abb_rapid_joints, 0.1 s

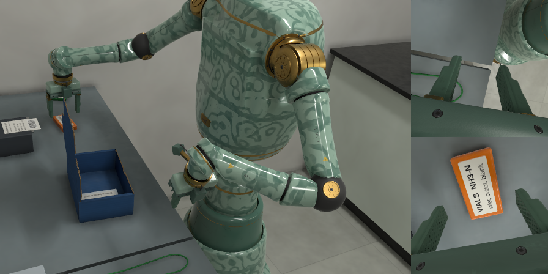R joints 32 39 -18 63 75 -104 111, 470 -469 62, 0 0 -100, -99 -14 1, 88. L joints 6 48 -22 126 95 -104 -16, 310 218 142, -1 -38 -93, -100 0 1, 46. Torso joints 399. Base. Camera 790 1070 945, -44 -73 -52, -88 45 12
T_ROB_R: MoveAbsJ [32.0,38.9,-18.1,63.3,75.0,-104.3,110.8], vmax, fine, tool0;
T_ROB_R: g_MoveTo 87.6;
T_ROB_L: MoveAbsJ [5.7,48.3,-22.2,125.6,94.6,-103.6,-15.9], vmax, fine, tool0;
T_ROB_L: g_MoveTo 45.7;
Set_torso [399.3];
Set_base [0.0,0.0,0.0];

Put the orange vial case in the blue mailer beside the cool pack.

T_ROB_R: MoveAbsJ [32.3,38.6,-18.3,62.3,74.5,-103.4,110.0], vmax, fine, tool0;
T_ROB_R: g_MoveTo 80.6;
Set_base [0.1,-0.1,0.0];
